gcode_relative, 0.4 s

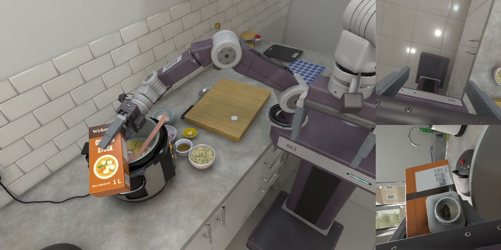R 612 -490 311, 95 17 -28, -22 -28 -93, 61. L 345 -10 410, 0 0 -100, 0 -100 0, 110. Camera 755 32 807, -49 -55 -68, -67 73 -10

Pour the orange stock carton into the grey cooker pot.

T1 G91 G1 X-4.5 Y-0.8 Z12.9 A8.9 B-6.8 C0.8 S51.2
